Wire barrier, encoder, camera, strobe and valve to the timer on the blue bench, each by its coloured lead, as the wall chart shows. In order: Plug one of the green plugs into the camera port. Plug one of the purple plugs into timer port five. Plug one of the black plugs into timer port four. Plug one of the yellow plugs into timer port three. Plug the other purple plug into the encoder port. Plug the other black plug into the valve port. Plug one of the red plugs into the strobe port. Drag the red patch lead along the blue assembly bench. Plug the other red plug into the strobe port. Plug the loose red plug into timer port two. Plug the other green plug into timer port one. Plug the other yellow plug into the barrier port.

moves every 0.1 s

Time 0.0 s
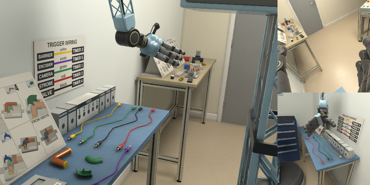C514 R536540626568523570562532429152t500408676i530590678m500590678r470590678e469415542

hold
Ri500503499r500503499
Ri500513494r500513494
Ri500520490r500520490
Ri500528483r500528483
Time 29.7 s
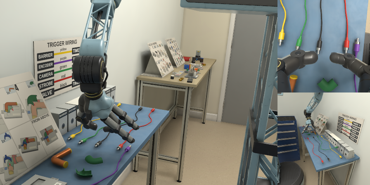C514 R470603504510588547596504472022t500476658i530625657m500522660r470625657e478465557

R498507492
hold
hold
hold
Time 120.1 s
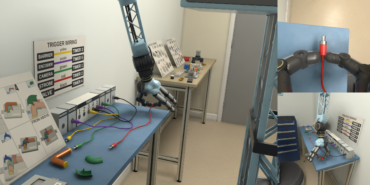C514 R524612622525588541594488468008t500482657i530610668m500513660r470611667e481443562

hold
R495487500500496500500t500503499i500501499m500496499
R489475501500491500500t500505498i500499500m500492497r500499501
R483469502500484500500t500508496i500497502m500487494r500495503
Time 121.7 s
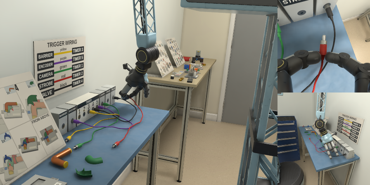C514 R491604624471587540564487576007t500483658i530603672m500513661r470604672e502430576

R473513504499472501500
R476516506499477501500t500516490i500498501m500476484r500498501
R480518507500483501500t500516489i500497501m500475483r500498501
R488513504500491501500
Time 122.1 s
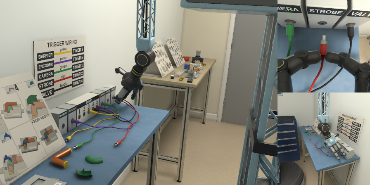C514 R481610626459587528536487592007t500483658i530601673m500513661r470602673e510436582

Rt500517489i500498501m500474482r500497501
hold
Rt500516490i500496502m500476484r500496502
Rt500512492i500493503m500481488r500493503
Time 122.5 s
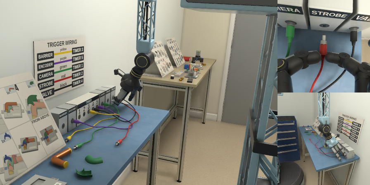C514 R480611626458587527534488593007t500483658i530599674m500513661r470599674e511438582

Ri500513493r500514492
Ri500517490r500517490
Ri500517490r500517490
R500500500500499500500i500516488r500516488
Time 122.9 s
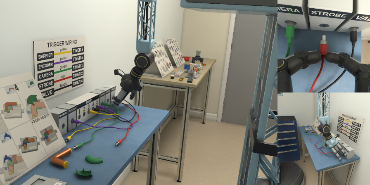C514 R480611626458587527534488593007t500483658i530612667m500513661r470612667e511438583

Ri500512491r500512490
Ri500510492r500510492
Ri500506495
Rr500503498
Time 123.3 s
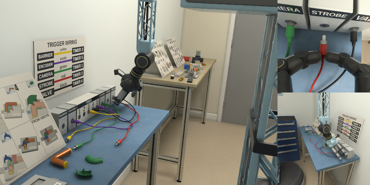C514 R480611626458587526533488594007t500483658i530625657m500513661r470625656e512438583

hold
hold
R495500502500500499500
R491500504500499499500
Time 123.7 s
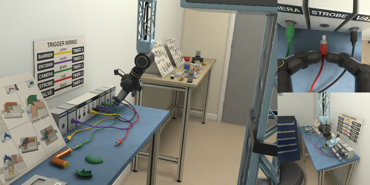C514 R480611627458587526533488594007t500483658i530626655m500513661r470626655e511438583

R489500504
R492500503
R493499503
R493499502
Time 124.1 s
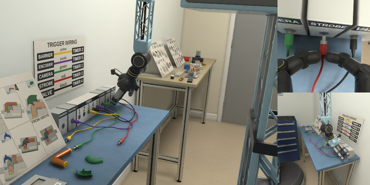C514 R476611628458587526532487594007t500483658i530626655m500513661r470626656e511438582

R494500502500500501500
R495500501501499504500
R495501501503498509500
R496501501505498515500e514516507
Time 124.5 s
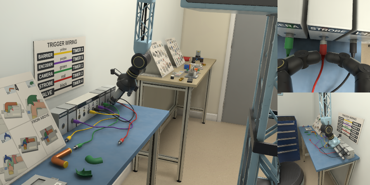C514 R474611629453584527531488594007t500483658i530626655m500513661r470626656e513440583

R496502500506498518500e518523510
R496501500506498517500
R494500502504498511500
R491499503
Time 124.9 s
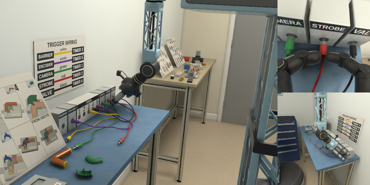C514 R473612629437571531532488594007t500483658i530626655m500513661r470626656e520448587

R488498504500500502500
R487499504
hold
hold
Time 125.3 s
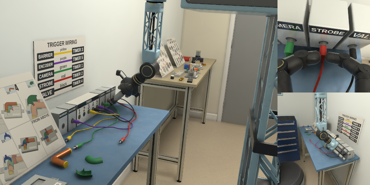C514 R472611629436570530532488594007t500482658i530626655m500513660r470626656e520448587

hold
hold
hold
hold
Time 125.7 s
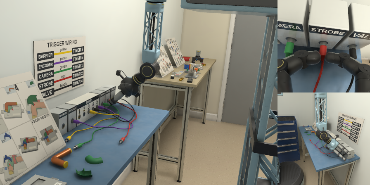C514 R472611629436570530532488594007t500482658i530626655m500513660r470626656e520448587

hold
hold
hold
R495501501t500507496m500489494
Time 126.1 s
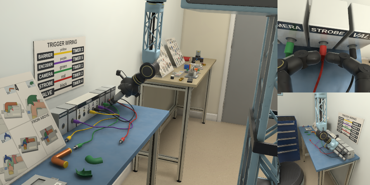C514 R472611629436570530532488594007t500482658i530626655m500513660r470626656e520448587

R499502500t500501500m500499500
R501501499t500499500m500501500
R503499498501500500500
R505492498503500499500t500498500m500501500
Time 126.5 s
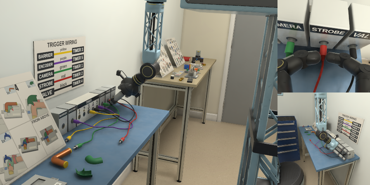C514 R472611629435570531532488594009t500482658i530626655m500514660r470626656e520448587

R507484495505498498500t500498500m500501500
R508476488503491497500t500495500i500499501m500506500
R509475477500483496500t500494500m500508500r500499501
R509479466499477496500t500496500
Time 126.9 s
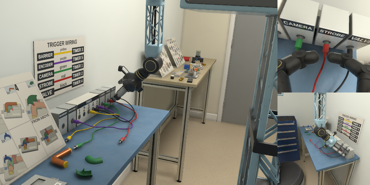C514 R475603624435571527520483596017t500478658i530626656m500518660r470626656e519439586

R508486456498474495500e494480496
R508493450498473495500e489485494
R509497449499474495500e486490493
R511500449499475496500e486494493
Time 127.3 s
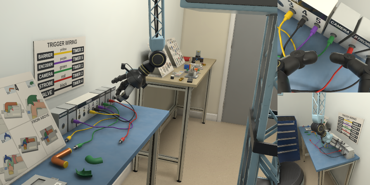C514 R479599605434575503485483597023t500476658i530625656m500522660r470625656e516433584

R511500450499476496500e484494492
R510500449499476496500e480496490
R510500450500477496500e477496488
R510500451500477495500e477495487
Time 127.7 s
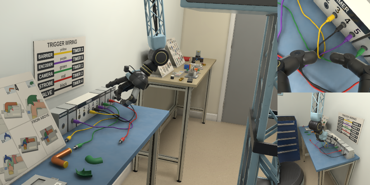C514 R483599585441579483454484587023t500476658i530625656m500522660r470625656e509431580

R510500452501477495500e478495487
R510500453501477496500e475496485
R510500452501478496500e473497483
R509501453501478496500
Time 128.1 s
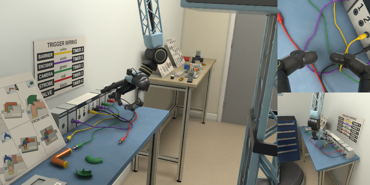C514 R488599565452582468429485569023t500476658i530625656m500522660r470625656e499428575

R509500454502478496500
R509501455502478497500
R509502456502479497500
R507505458502479497500
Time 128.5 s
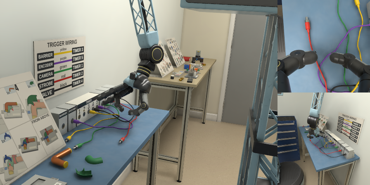C514 R491599547467585459411486544023t500476658i530625656m500522660r470625656e489428567

R505508462503479497500
R502513472503482498500
R499516481502486498500
R499511491501492499500
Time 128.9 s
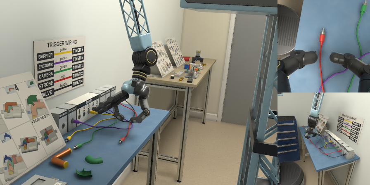C514 R493604535480587456403487520023t500476658i530625656m500522660r470625656e480431559

R499504497
hold
hold
R497501492
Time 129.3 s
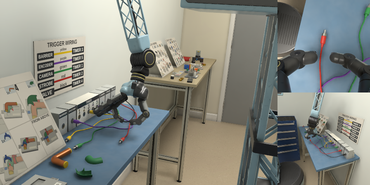C514 R493605534481588456402488517023t500476658i530625656m500522660r470625656e478432558

R494502484
R494507482500499500500
R495512486
R497519491
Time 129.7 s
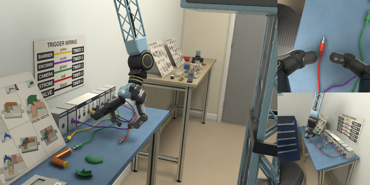C514 R491608528481588456402488517023t500476658i530625656m500522660r470625656e476435557

R498523495
R499524498
R500520499
R500515499
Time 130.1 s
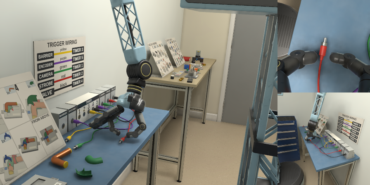C514 R490617527481587455402488517023t500476658i530625656m500522660r470625656e476444557

R500509499
R500506499
R500503500
R499503500
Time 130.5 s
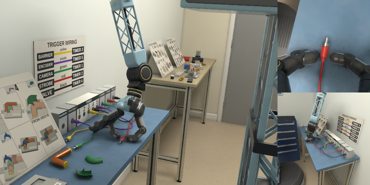C514 R491620526481588455402488517022t500476657i530625656m500522660r470625656e476446557

hold
hold
R499500501t500499502
R498499502
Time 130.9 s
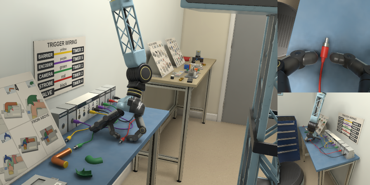C514 R491620526482588456402488517022t500476657i530625656m500522660r470625656e476446557

R498499503t500499502
R498500503
R499502501r500499500
R499503500t500500501
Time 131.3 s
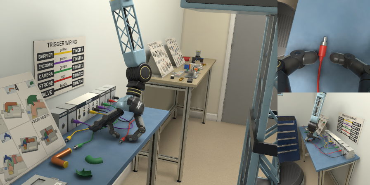C514 R490619527482588456402488517023t500476658i530625656m500522660r470624657e476446557

hold
hold
R499502500t500502501m500497500r500501499
R499501500t500504501m500495500
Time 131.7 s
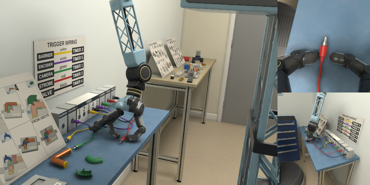C514 R490619527482588456402488517022t500476657i530625656m500521660r470624657e476446557

Rm500495500
R499500500t500504500m500495500r500501500
R499497500t500503500m500495500
R500494500t500503500m500495500
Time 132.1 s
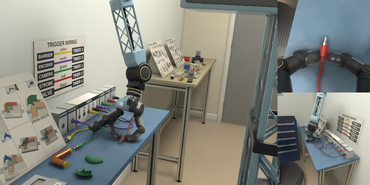C514 R490619527481588456402488517011t500481658i530625656m500515660r470625656e476446557

R500491500500500500500t500504500m500495500
R500489500t500504500m500495500
R500486500t500504500m500495500
R500484500t500504500m500495500
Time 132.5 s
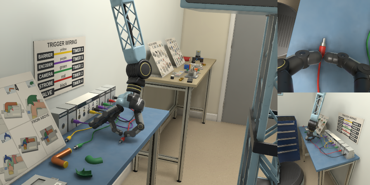C514 R490615527481588456402488517001t500485658i530625656m500509660r470624657e476441557

R500489500t500505500m500495500
Rt500505500m500495500
Rt500505499
R500499500t500506499
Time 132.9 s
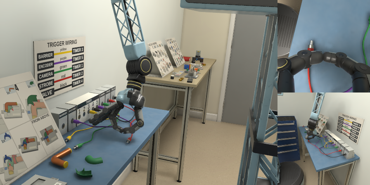C514 R490612527482588456402488517000t500488659i530625656m500507662r470625657e475438556

hold
R500498500t500500499m500500498
R500493500t500495498m500504498
R500487500t500489500m500511498
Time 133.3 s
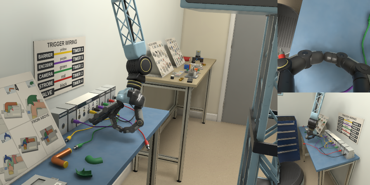C514 R490611527482588456402488517000t500488659i530625656m500509661r470625657e475437556

R500483500t500488501m500513499e503482501
R501485502t500491499e504484502
R504491508e504490503
R506498513
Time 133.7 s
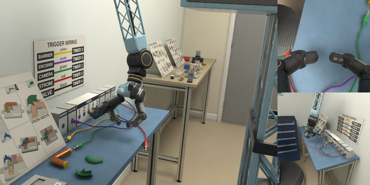C514 R490605528481588456402488517021t500477658i530625656m500521660r470625657e477431557

R507500517
R507500515
R505500509
hold
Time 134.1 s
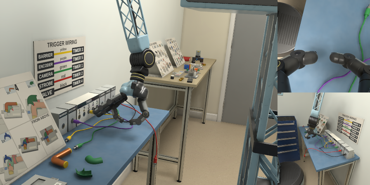C514 R493605534481588455402488517023t500476657i530625656m500522661r470625657e478432558

hold
hold
R500500500
hold
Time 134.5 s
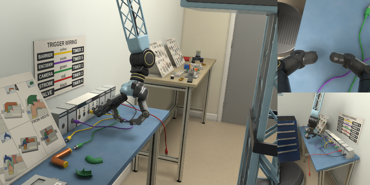C514 R493605534481588456402488517023t500476658i530625656m500522661r470625657e478432558

hold
hold
hold
hold
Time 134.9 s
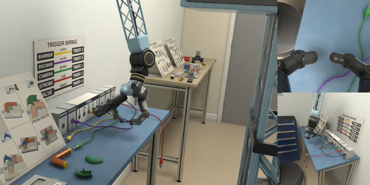C514 R493605534482588456402488517023t500476658i530625656m500522661r470625657e478432558

hold
hold
hold
hold
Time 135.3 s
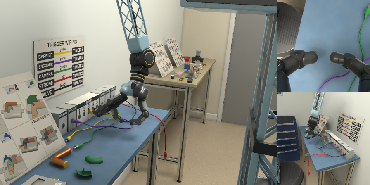C514 R493605534482588456402488517023t500476658i530625656m500522661r470625657e478432558

hold
hold
hold
hold
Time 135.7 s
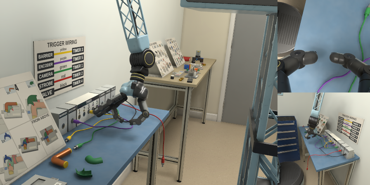C514 R493605534482588456402488517023t500476658i530625656m500522661r470625657e478432558

hold
hold
hold
hold
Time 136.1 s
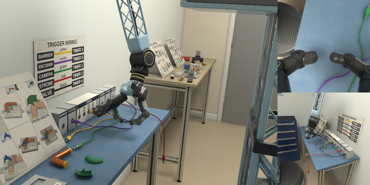C514 R493605534482588456402488517023t500476658i530625656m500522661r470625657e478432558

hold
hold
hold
hold
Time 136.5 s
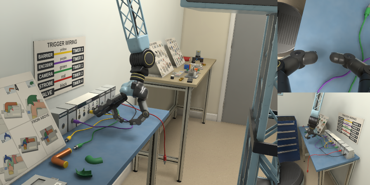C514 R493605534482588456402488517023t500476658i530625656m500522661r470625657e478432558

hold
hold
hold
hold
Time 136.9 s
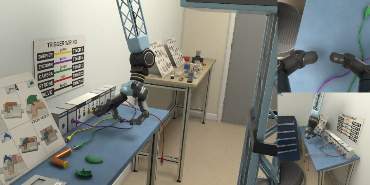C514 R493605534482588456402488517023t500476658i530625656m500522661r470625657e478432558

hold
hold
hold
hold
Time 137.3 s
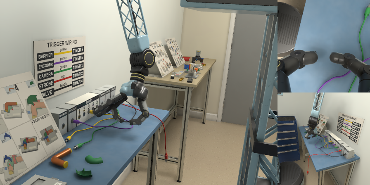C514 R493605534482588456402488517023t500476658i530625656m500522661r470625657e478432558

hold
hold
hold
hold
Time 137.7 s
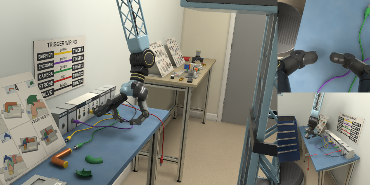C514 R493605534482588456402488517023t500476658i530625656m500522661r470625657e478432558

hold
hold
hold
hold
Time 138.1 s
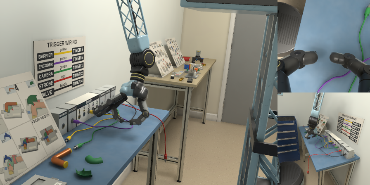C514 R493605534482588456402488517023t500476658i530625656m500522661r470625657e478432558

hold
hold
hold
hold
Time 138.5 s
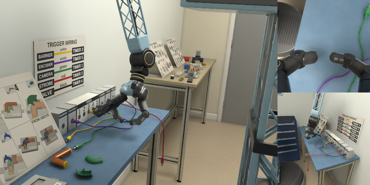C514 R493605534482588456402488517023t500476658i530625656m500522661r470625657e478432558

hold
hold
hold
hold
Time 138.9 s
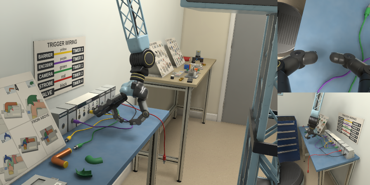C514 R493605534482588456402488517023t500476658i530625656m500522661r470625657e478432558

hold
hold
hold
hold
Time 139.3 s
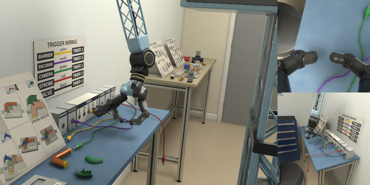C514 R493605534482588456402488517023t500476658i530625656m500522661r470625657e478432558

hold
hold
hold
hold
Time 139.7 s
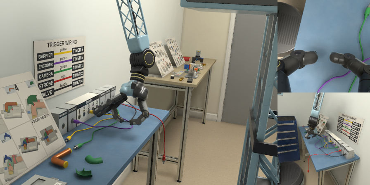C514 R493605534482588456402488517023t500476658i530625656m500522661r470625657e478432558

hold
hold
hold
hold
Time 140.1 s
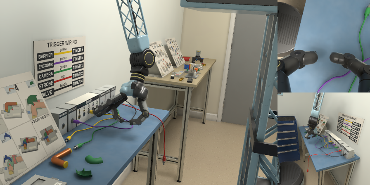C514 R493605534482588456402488517023t500476658i530625656m500522661r470625657e478432558

hold
hold
hold
hold
